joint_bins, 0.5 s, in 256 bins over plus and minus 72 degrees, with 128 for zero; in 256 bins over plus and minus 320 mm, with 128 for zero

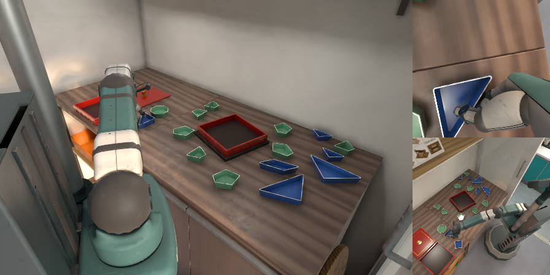R joints -86 70 40 59 -158, 143 745 31, 28 68 -67, -34 -58 -73, 0, tips 46 41 121, 21 51 123, 5 41 64. Torso joints 543. Base. Camera 97 -377 640, 27 79 -56, 95 -32 1

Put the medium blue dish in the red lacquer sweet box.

128 129 128 127 128 0 126 130 127 128 127 128 128 128 128 128 128 128 128
